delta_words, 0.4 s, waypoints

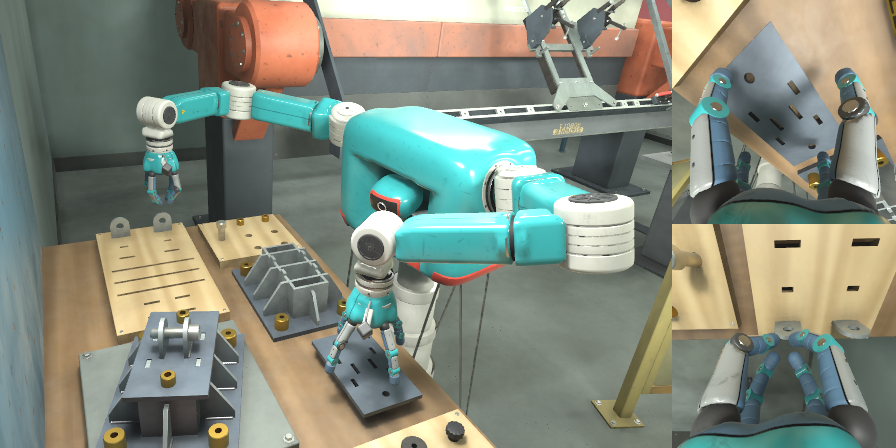R -390 526 1200, 0 100 0, -95 0 33, 19, tips 0 -16 123, 16 0 123, 0 16 123, -16 0 123. L 90 564 701, 1 100 -1, -83 0 -56, 126, tips 0 73 123, 73 0 123, 0 -73 123, -73 0 123. Base. Camera 616, 3 43 90, 100 -7 0

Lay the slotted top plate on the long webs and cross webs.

R right 1 up 1 tipaway 0 close 1i500500500m500500499r499500500 L right 2 up 2 tipaway 0 B502499509
